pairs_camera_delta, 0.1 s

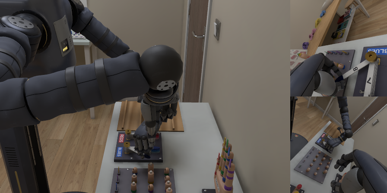R 15 79 656, 0 89 45, 6 -45 89, 30, tips 15 25 124, 24 69 126, 6 70 126, -10 40 66, -22 39 59. L 1 203 1036, 8 96 26, 69 -25 68, 4, tips 15 -34 124, 16 -61 125, 6 -44 70, -10 -40 62, -21 -39 56. Camera 699, 0 -89 -45

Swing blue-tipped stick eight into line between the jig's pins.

R: position x=+0 y=+0 z=+0 thumb thumb_x=+0 thumb_y=+0 thumb_z=+0 index index_x=+0 index_y=+0 index_z=+0 middle middle_x=+0 middle_y=+0 middle_z=+0 ring ring_x=+0 ring_y=+0 ring_z=+0 little little_x=+0 little_y=+0 little_z=+0 | L: position x=+12 y=-7 z=+13 rotation rx=-0.5 ry=-10.1 rz=-5.6 grip=-4 thumb thumb_x=+1 thumb_y=-4 thumb_z=-1 index index_x=+0 index_y=+4 index_z=-1 middle middle_x=+0 middle_y=+0 middle_z=+0 ring ring_x=+0 ring_y=+0 ring_z=+1 little little_x=+0 little_y=+0 little_z=+0
